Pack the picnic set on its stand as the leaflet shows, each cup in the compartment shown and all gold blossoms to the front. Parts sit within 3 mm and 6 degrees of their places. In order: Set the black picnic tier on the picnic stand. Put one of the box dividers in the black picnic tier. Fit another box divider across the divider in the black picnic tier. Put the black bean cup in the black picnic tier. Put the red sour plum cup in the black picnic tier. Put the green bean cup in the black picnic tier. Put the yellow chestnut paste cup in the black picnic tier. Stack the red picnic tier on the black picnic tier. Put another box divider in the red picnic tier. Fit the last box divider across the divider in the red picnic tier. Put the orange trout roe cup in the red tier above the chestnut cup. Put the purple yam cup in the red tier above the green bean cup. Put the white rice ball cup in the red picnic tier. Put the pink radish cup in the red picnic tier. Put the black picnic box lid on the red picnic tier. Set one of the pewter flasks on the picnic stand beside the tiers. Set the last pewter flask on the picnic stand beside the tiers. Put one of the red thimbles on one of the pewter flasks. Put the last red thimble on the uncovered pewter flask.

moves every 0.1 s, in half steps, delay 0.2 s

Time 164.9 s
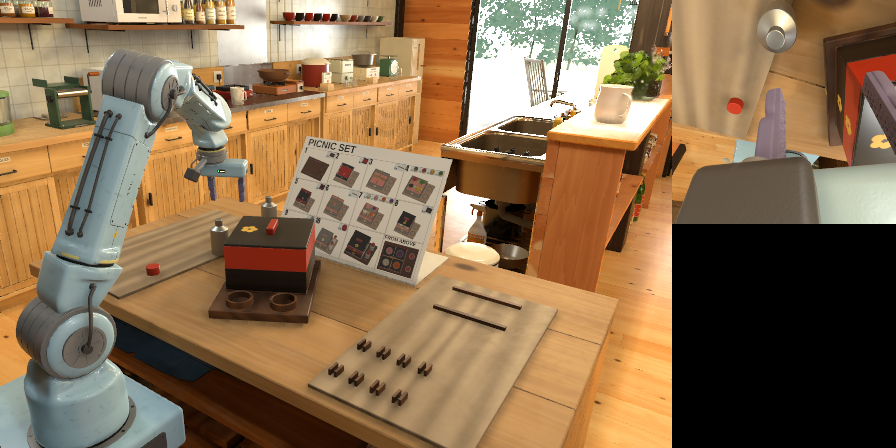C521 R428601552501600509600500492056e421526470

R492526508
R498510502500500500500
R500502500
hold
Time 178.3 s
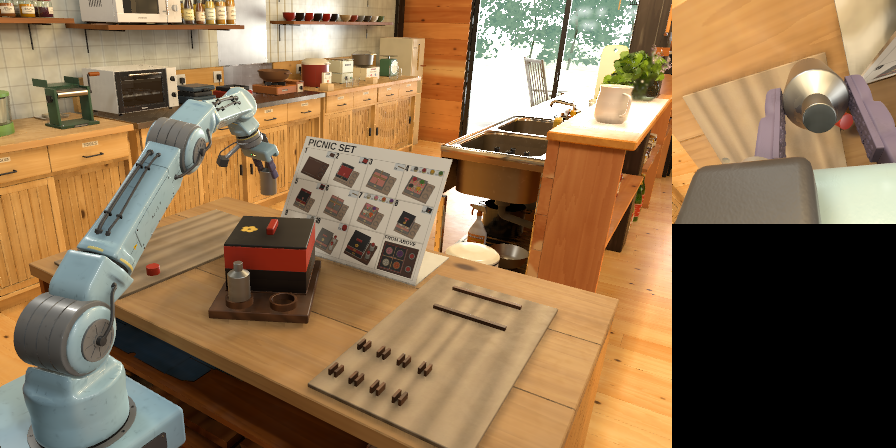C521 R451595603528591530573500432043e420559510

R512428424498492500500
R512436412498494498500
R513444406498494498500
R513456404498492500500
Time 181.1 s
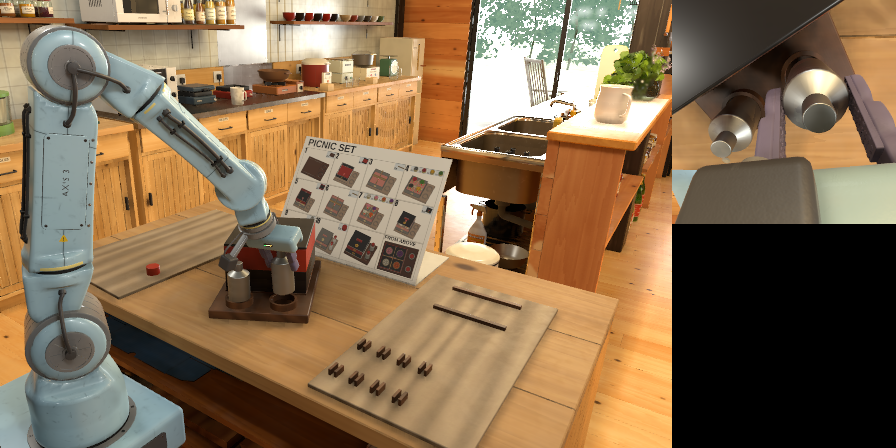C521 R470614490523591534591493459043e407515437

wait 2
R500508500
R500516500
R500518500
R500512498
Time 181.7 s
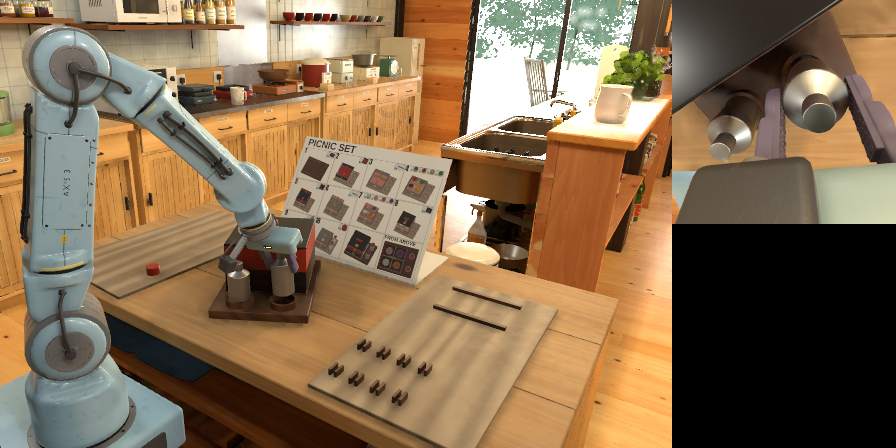C521 R470615490523591534591493460043e408515437

R498508500
R496506502
R500508500504500504500
R504510498506500510500
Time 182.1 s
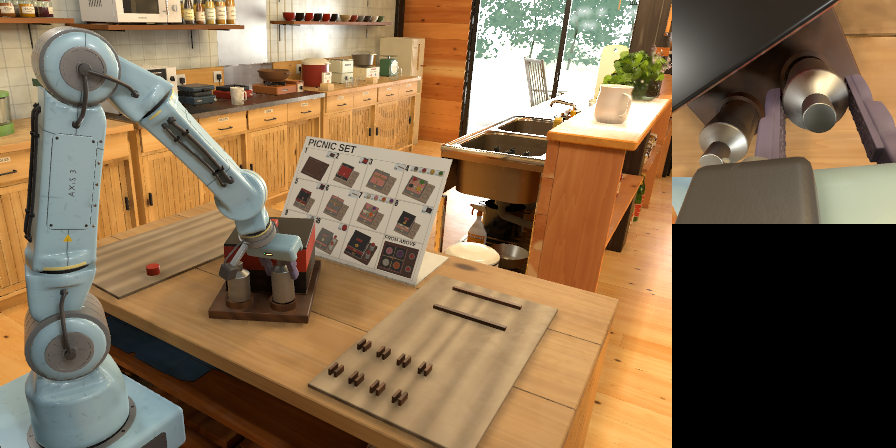C521 R470618490523591534591493459043e410515438

R506512498504500508500
R504510498502500504500
R502506498502500502500
hold
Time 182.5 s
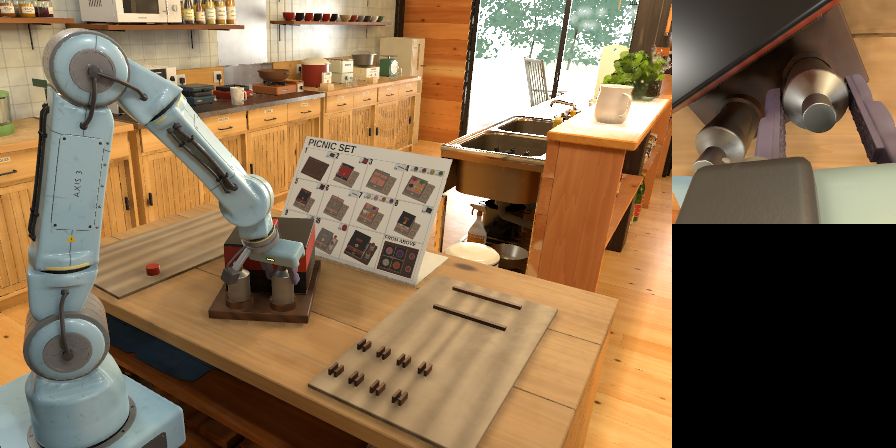C521 R470621490518591537591499459043e414516439

hold
R500500500500500500510
R500500500500500500507
hold
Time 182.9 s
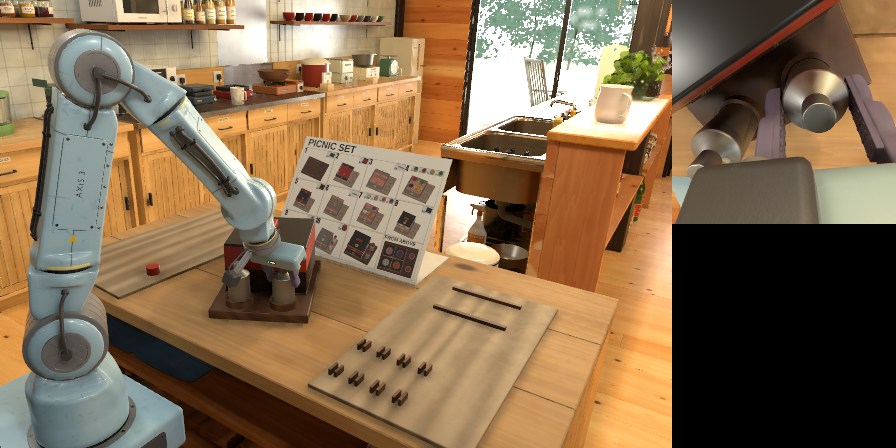C521 R470621489517591538591500459043e414516439

hold
R500498500
R498484500
R496466502
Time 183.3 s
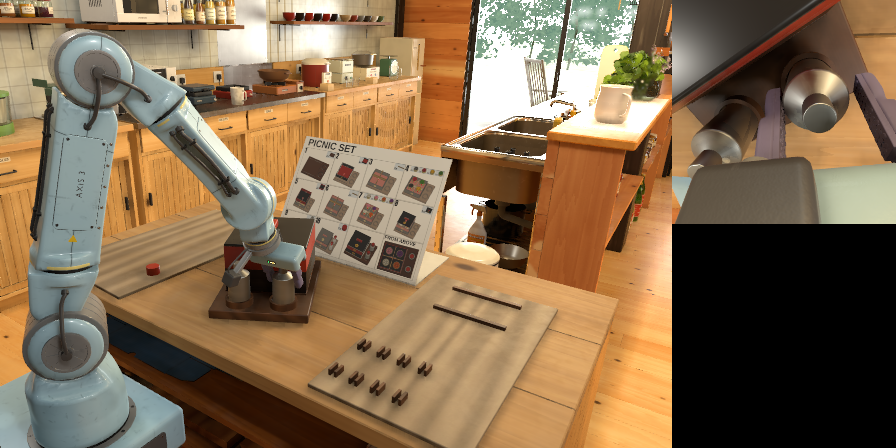C521 R470621489517591538591500459050e414516439

R492440506
R486422510498500502492
R459428519496500502500
R433444534492500504500
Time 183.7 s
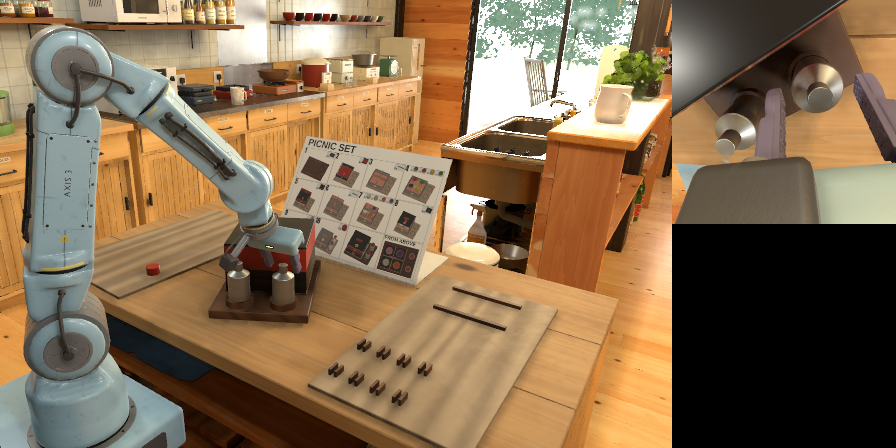C521 R468609491517591537591500459050e405515435

R417466544490500506500
R409484547488500506500
R405496547486500506500
R405504547486500508500
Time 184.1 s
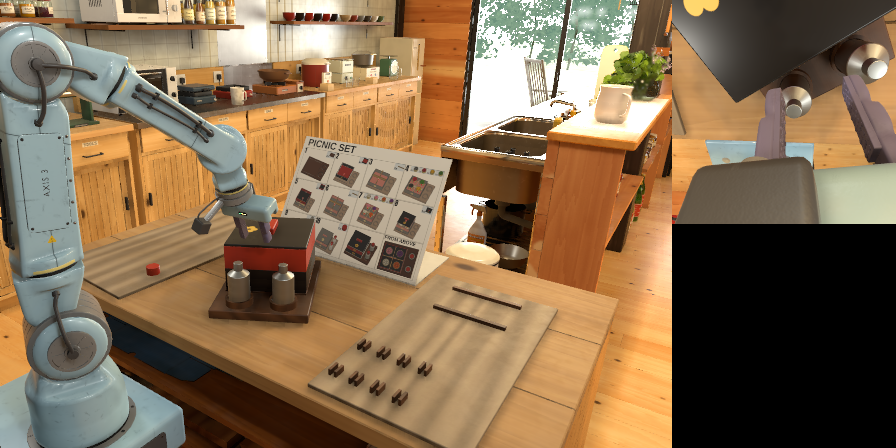C521 R454600498514594532591500459042e396514432

R407510549486500508500
R407516549486500508500
R409522547488500506500
R409526547488500506500
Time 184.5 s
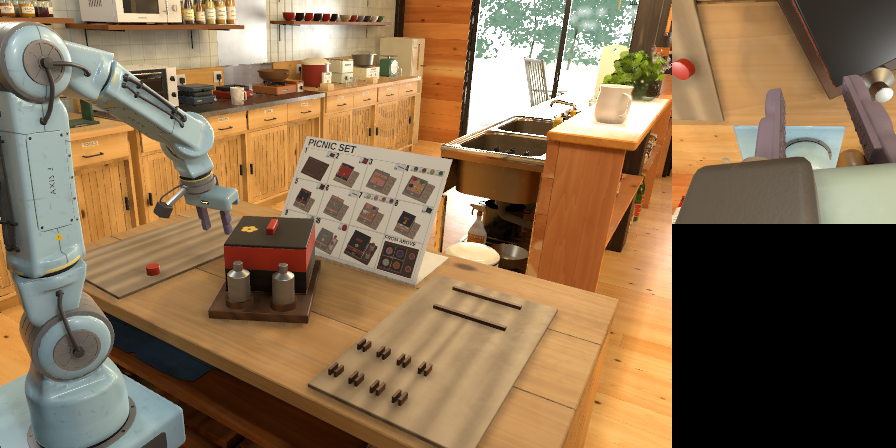C521 R432602509510597521591500459042e394514433

R409530545486500508500
R411538546486502508500
R415544544488502506500
R419552542488500506500
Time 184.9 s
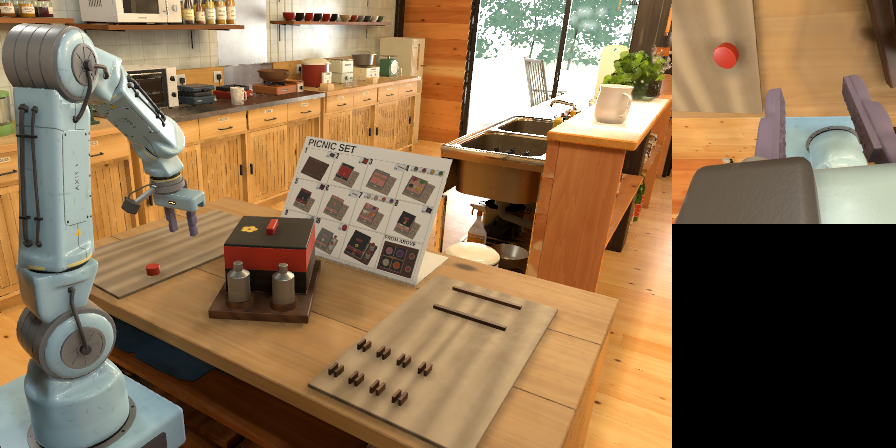C521 R412608519505599511591500459042e400515442

R431558536490500506500e538528583
R447560527492500506500e530528577
R468550517
R482536509
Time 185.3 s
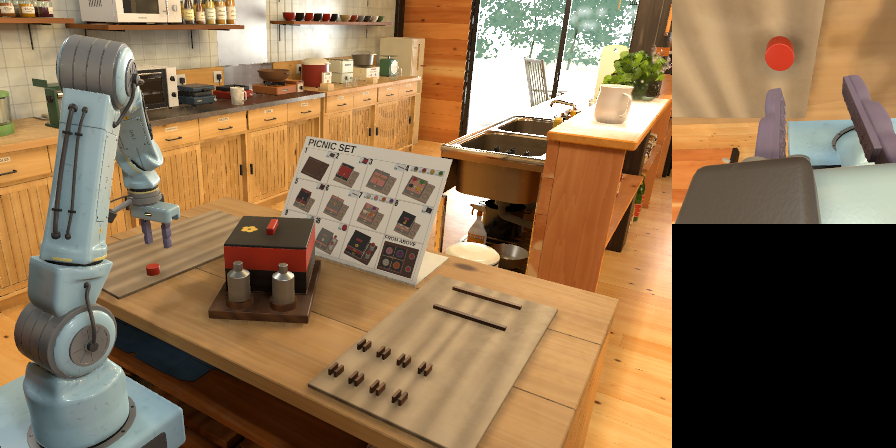C521 R395620527501600502591500458042e407520460

R494518504
hold
hold
hold
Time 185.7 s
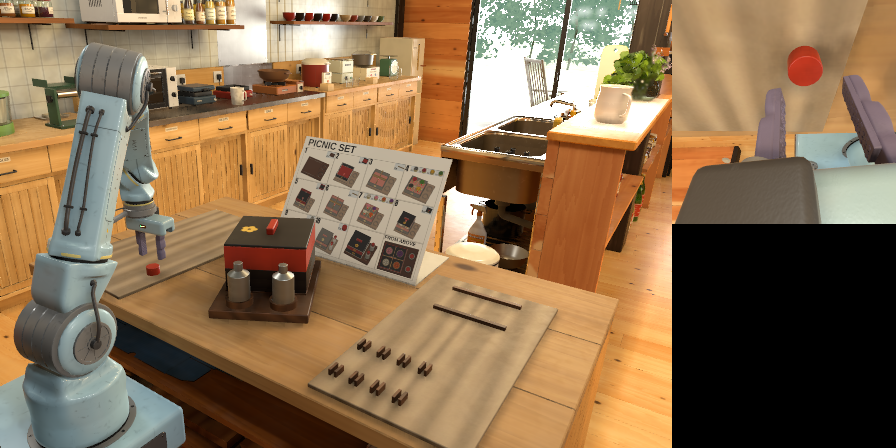C521 R392626529500600501591500459042e409523469

hold
R500516500
R502534498
R504540498
R502536498
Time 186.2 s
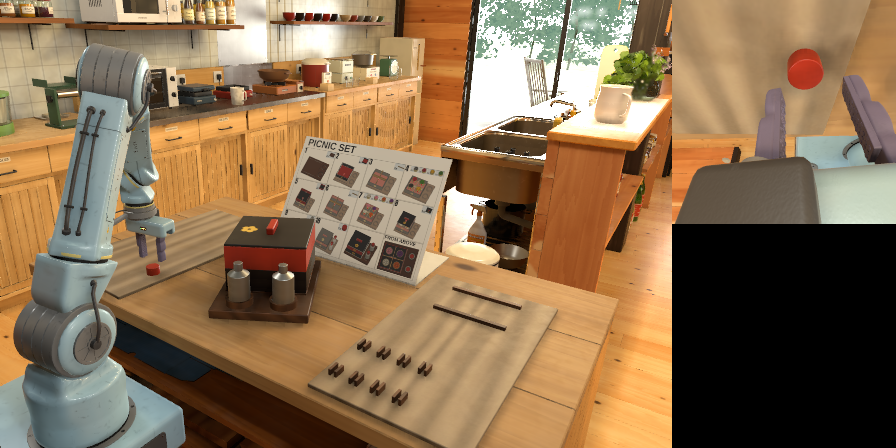C521 R392629529500600501591500459042e410523469

R502526500
R504516498
hold
R500502500
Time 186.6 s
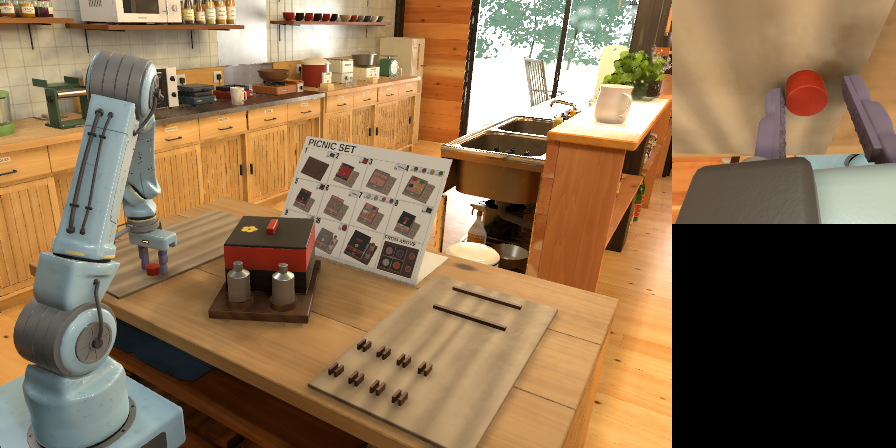C521 R393636529500600501591500459042e411526475

R500500500500500500483
R500500500
hold
hold
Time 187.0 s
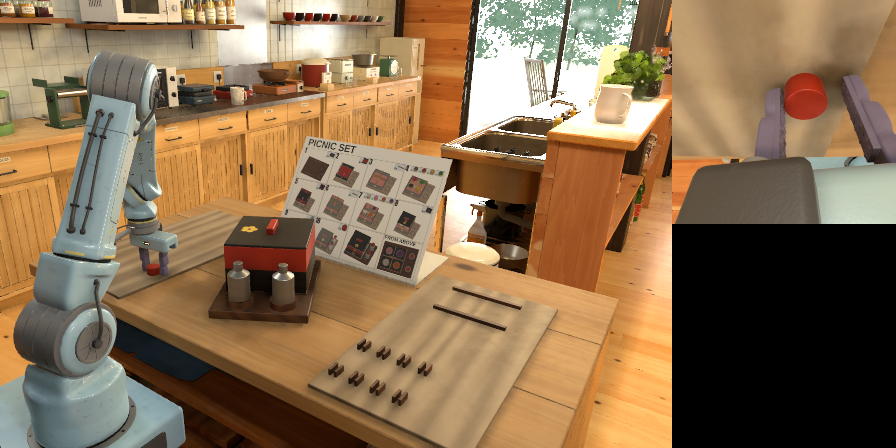C521 R393636529500600501591500459033e411526475

hold
hold
R500480498500500500495
R504458496
R510432492498500498500
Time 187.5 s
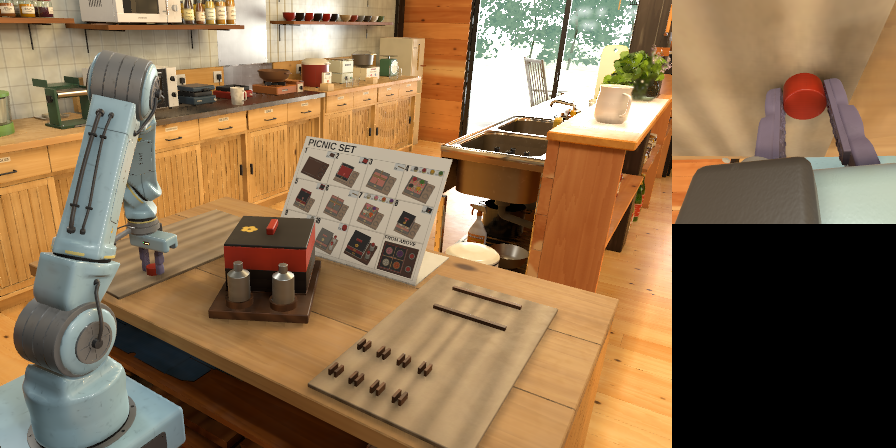C521 R393636528500600501591500459029e411526475

R520412487
R535408475498500496500
R549416465498500494500
R563430456496500494500
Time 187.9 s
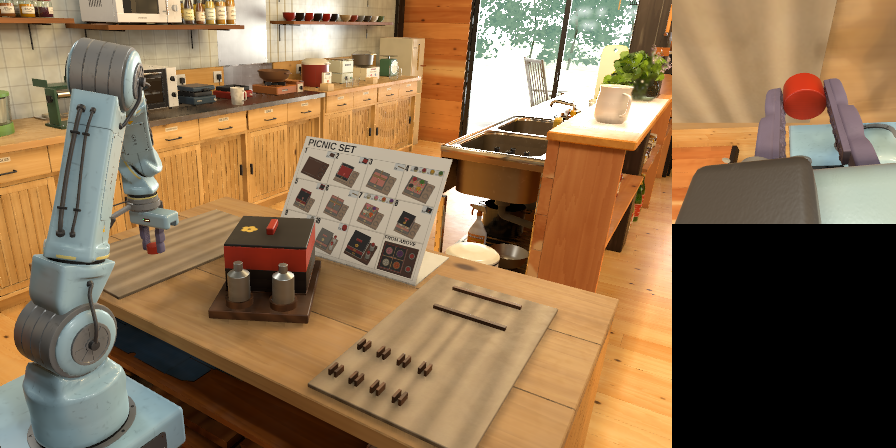C521 R397617525502600500591498459029e407519459

R573444448496500494500
R584458442496500494500
R586470438496500494500
R586482438496500494500
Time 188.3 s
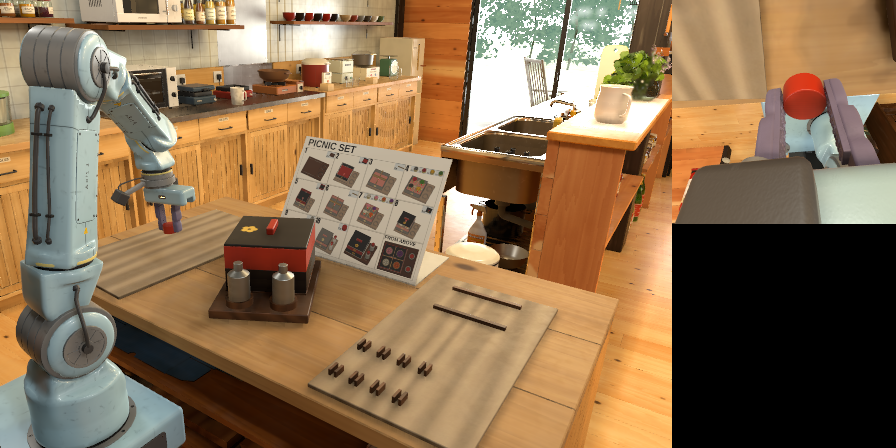C521 R411605516506600499591494459029e402516447

R590490438498500494500
R590500438498500494500
R590508438496500492500
R580520444
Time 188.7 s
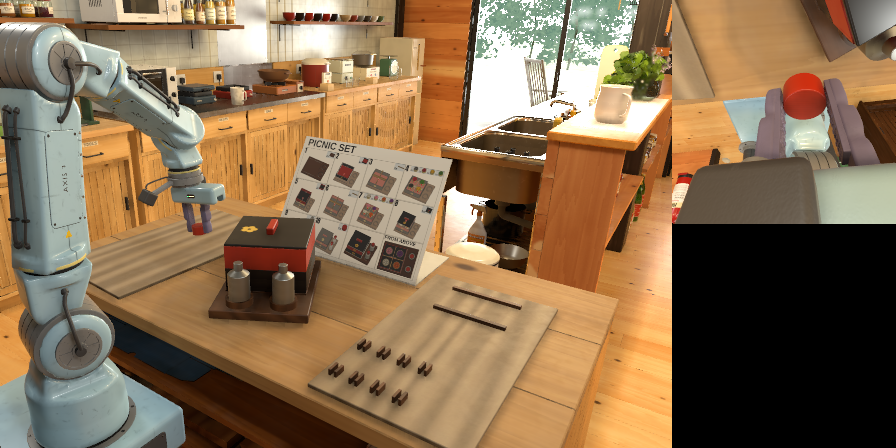C521 R433601500511599497590488459029e397514436

R567526454498500496500
R545526469
R522520485
R508510494
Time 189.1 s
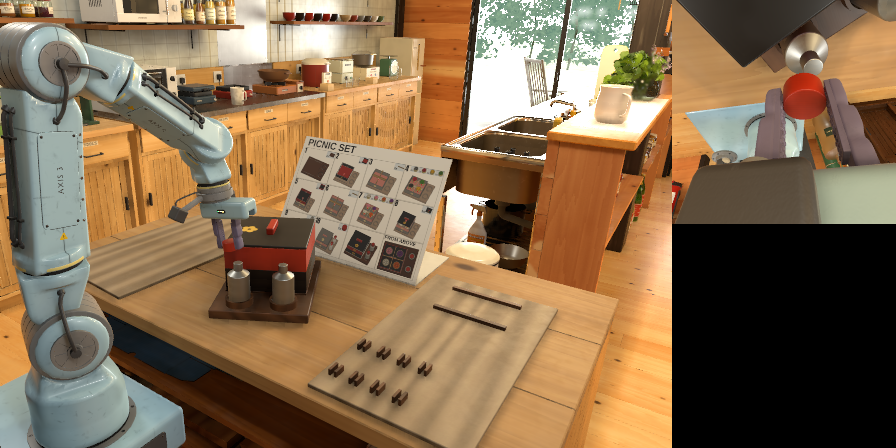C521 R448606490514599495590485459029e399514436

hold
hold
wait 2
R500500502
hold
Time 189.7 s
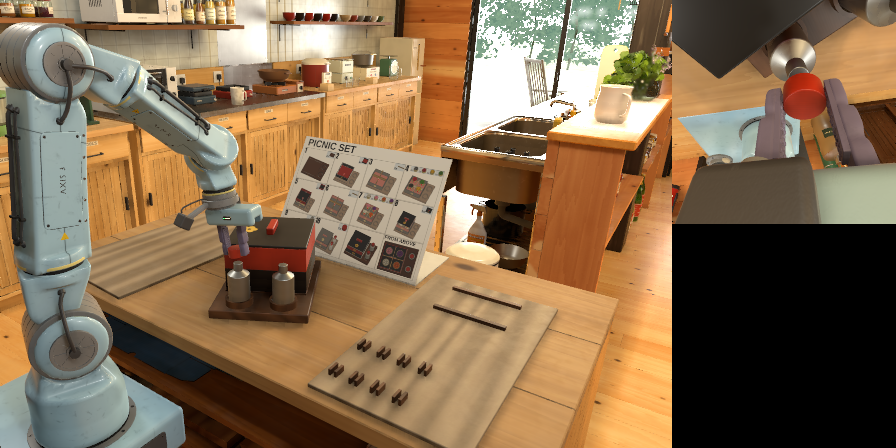C521 R449607490514599495590485459029e400514436

hold
hold
R500510502500500498500
R500518502
R500518502
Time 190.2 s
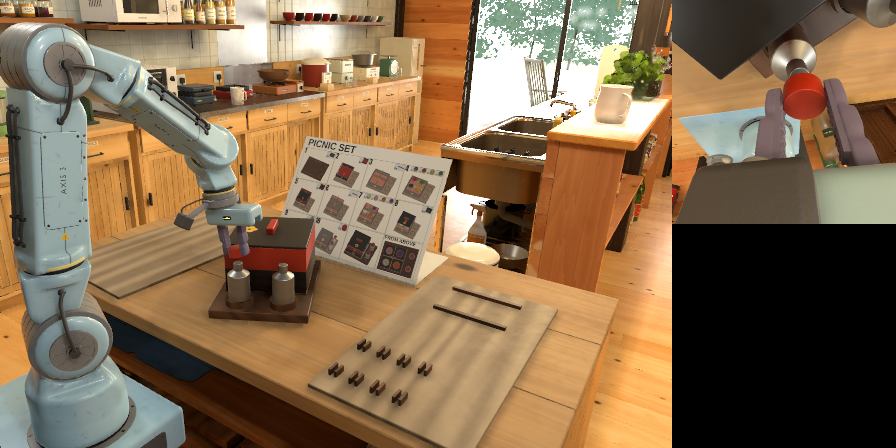C521 R449608490515599495590484459029e401514437

R500512500
R502508498
R502504498500500502500
R502504500506500510500
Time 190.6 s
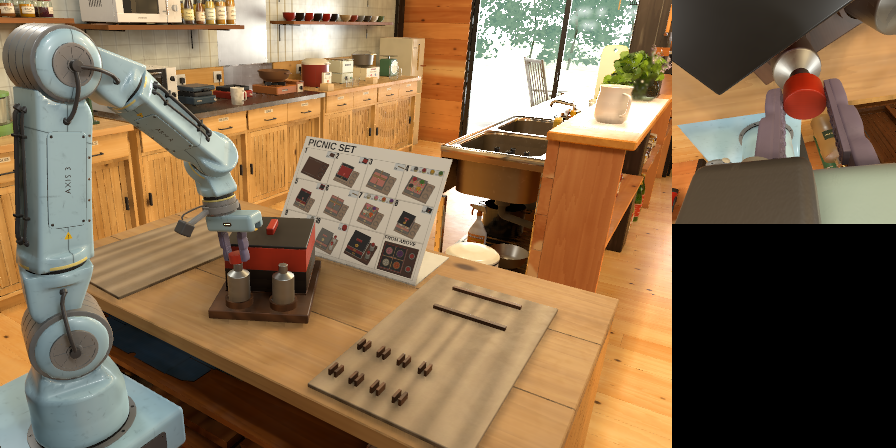C521 R449611490515599495590484459029e402515438

R500504500509498518500
R500508500509498518500
R500510500508500514500
R500510500
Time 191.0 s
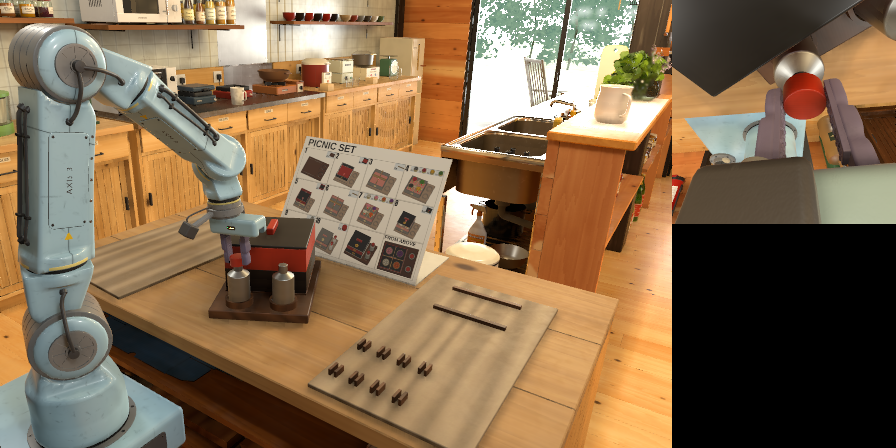C521 R449612490506600499591494460029e404515438

R500508500
R500506500
R500502500500500502500
hold
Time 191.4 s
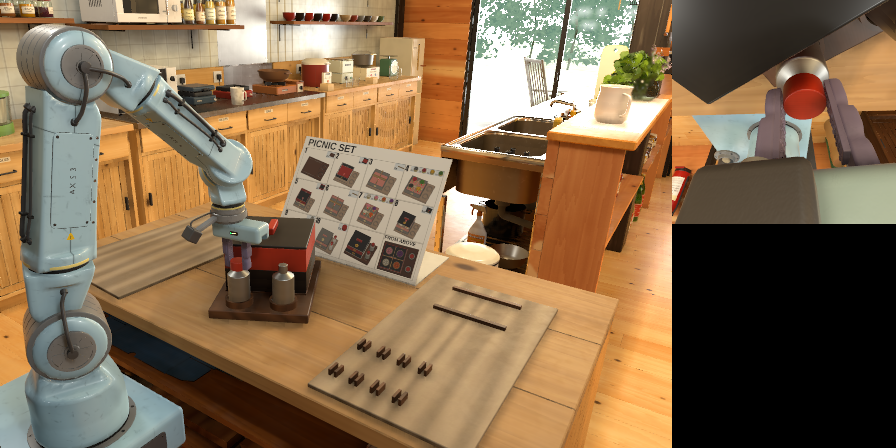C521 R449614490502600502591499459029e406515439

hold
R500502500500500500510
R500502500500500500507
hold
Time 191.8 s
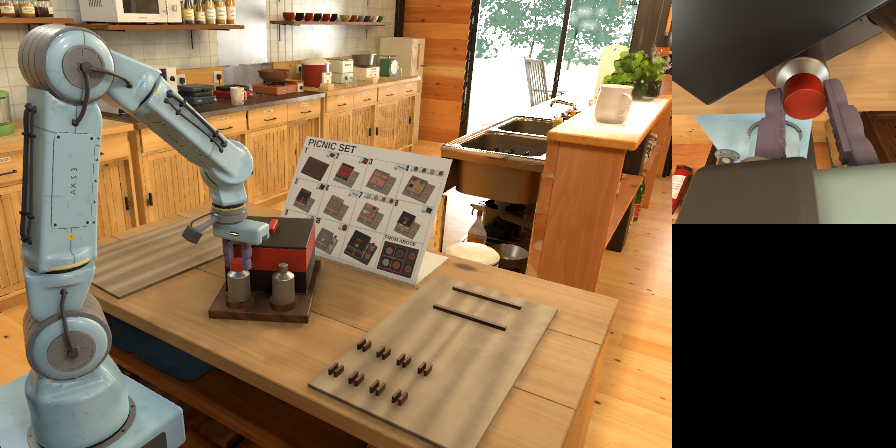C521 R449614490501600501591500459029e406515439

hold
R500496500
R498484502
R496466504
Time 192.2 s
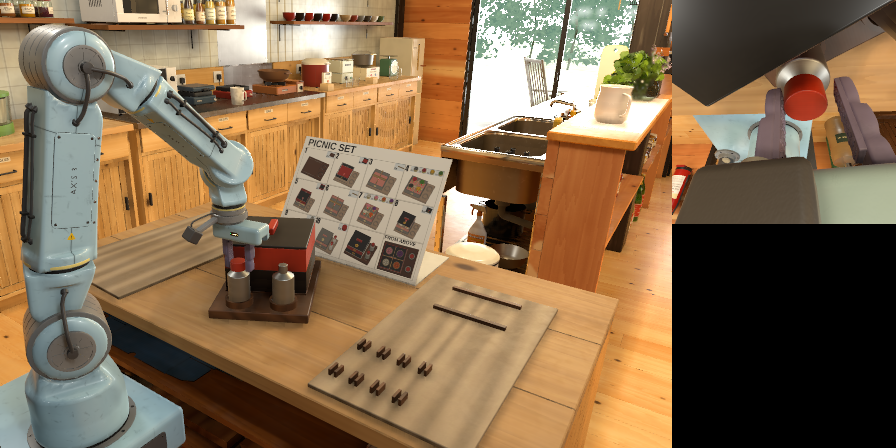C521 R449614490501600501591500459036e406515439

R496438508500502500500
R498416514498506502506
R499416530498518502500
R501430548498528504500
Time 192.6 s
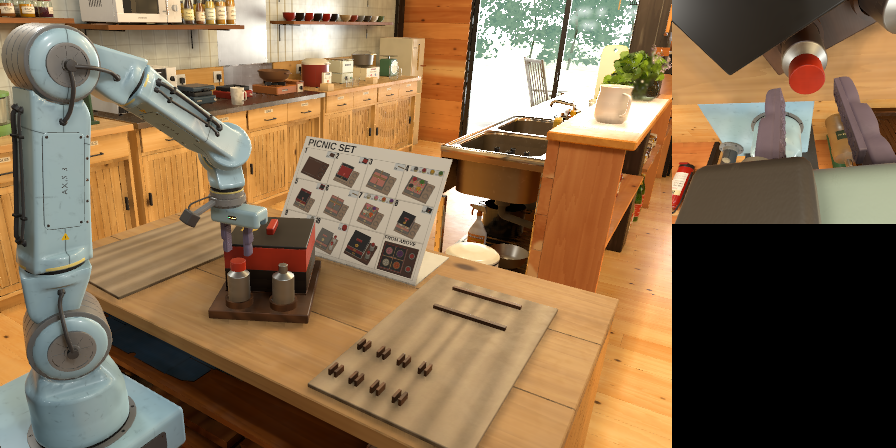C521 R448601492500600501590500457036e400514436

R500450560496532506500
R500466566496534506500
R500482570498536506500
R500490572498536508500
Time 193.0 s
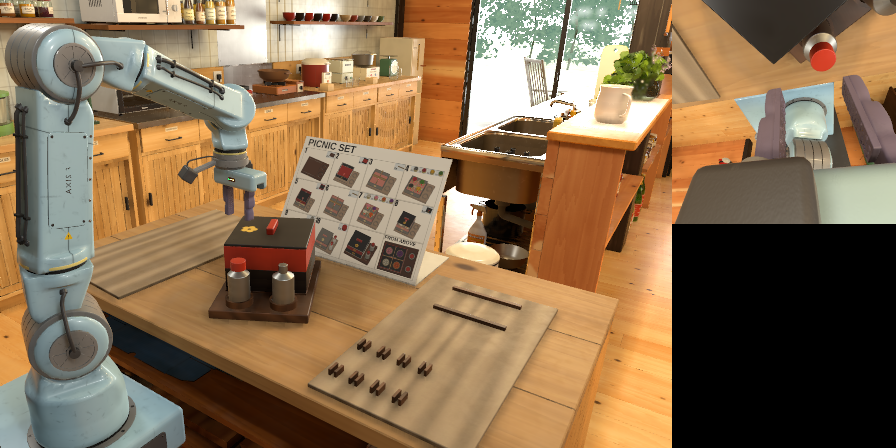C521 R448589504497600499578501437042e405515440

R498498572498534508500
R500502572500534506500e547518543
R500506572500536506500e547520543
R500510570500536506500
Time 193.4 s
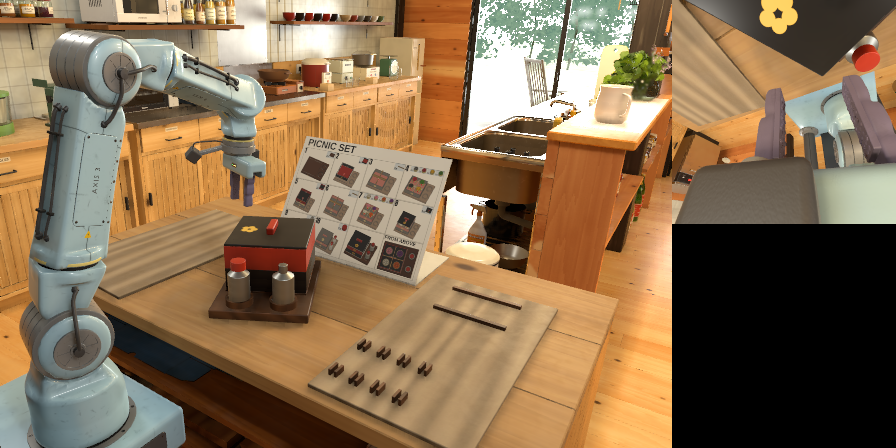C521 R448588520492600499558504419042e415518450

R498516572502534506500
R500518570502534506500
R502522568502534506500
R500524568502536506500
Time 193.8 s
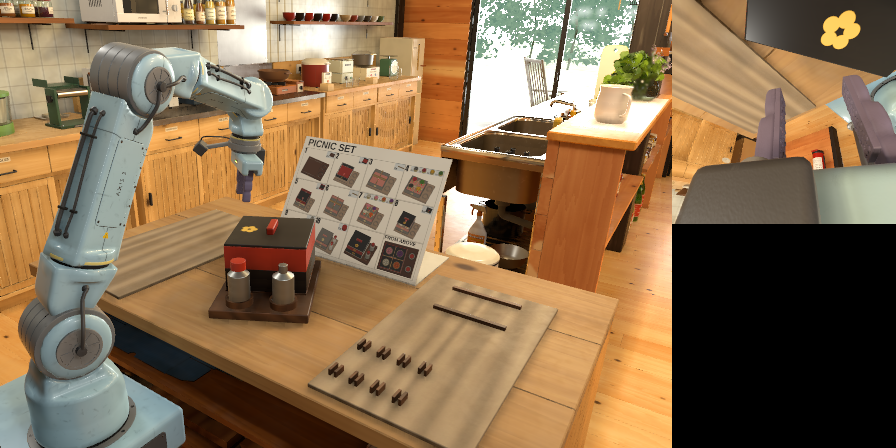C521 R447590534487599502537506407042e421522458

R500528568502536506500
R500530566502534506500
R500534566504534506500
R500538564504536506500
